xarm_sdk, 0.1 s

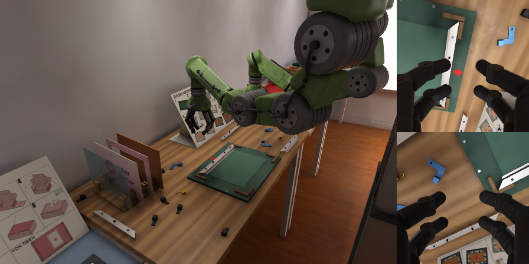R 463 -316 182, 0 0 -100, 48 88 0, 40, tips 18 -28 147, 18 28 147, -18 28 147, -18 -28 147. L 558 -7 200, -2 -1 -100, 98 17 -2, 29, tips 18 23 146, 18 -23 146, -18 -22 146, -18 23 146. Base. Camera -10 782 668, 53 -72 -44, -82 -58 -3
right.set_servo_cartesian([463.0, -316.3, 182.3, 179.9, -0.3, 151.5])
right.set_gripper_position(268)
right.move_thumb(18.4, -27.8, 146.6)
right.move_index(18.4, 28.0, 146.6)
right.move_middle(-18.4, 28.0, 146.6)
right.move_ring(-18.4, -28.0, 146.6)
left.set_servo_cartesian([557.8, -6.5, 200.1, -178.9, 0.4, 100.0])
left.set_gripper_position(196)
left.move_thumb(18.5, 22.6, 146.2)
left.move_index(18.4, -22.5, 146.2)
left.move_middle(-18.4, -22.4, 146.1)
left.move_ring(-18.4, 22.6, 146.1)
base.move(0.0, 0.0, 0.0)

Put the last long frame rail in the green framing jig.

right.set_servo_cartesian([462.7, -315.8, 182.3, 179.9, -0.2, 151.5])
right.set_gripper_position(269)
right.move_thumb(18.4, -28.0, 146.6)
right.move_index(18.4, 27.7, 146.7)
right.move_middle(-18.4, 27.7, 146.7)
right.move_ring(-18.4, -27.7, 146.7)
left.set_servo_cartesian([570.4, 26.8, 238.6, -178.5, -0.1, 103.7])
left.set_gripper_position(193)
left.move_thumb(18.5, 21.9, 146.2)
left.move_index(18.4, -22.2, 146.1)
left.move_middle(-18.4, -22.2, 146.1)
left.move_ring(-18.4, 22.0, 146.1)
base.move(0.1, 0.0, 0.0)
